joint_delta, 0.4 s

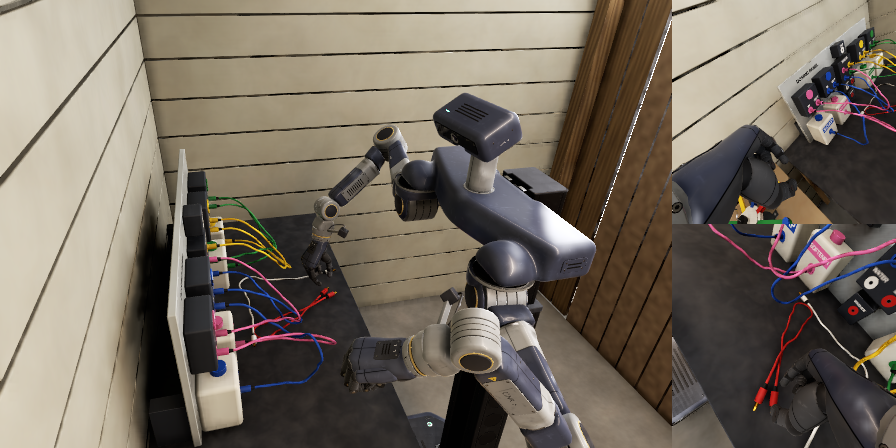R joints 91 100 -122 111 101 -40 -12, 311 -349 74, -35 -1 -94, 86 41 -32, 16, tips 14 25 124, 15 69 126, 6 43 74, -10 40 66, -22 39 60. L joints 82 76 -39 100 103 -95 -5, 406 342 386, 12 -25 -96, -88 43 -22, 12, tips 15 -28 124, 16 -66 125, 6 -44 75, -10 -40 66, -21 -39 59. Torso joints 605. Base. Camera 598 864 1014, -22 -83 -51, -97 24 2

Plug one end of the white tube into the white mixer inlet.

R549450535443581419198501t499499501i500500500m500500499r500500500l500500500 L500499499500499500499499t500500500i500500500m500500500r500500499l501500499 T501 B500500500
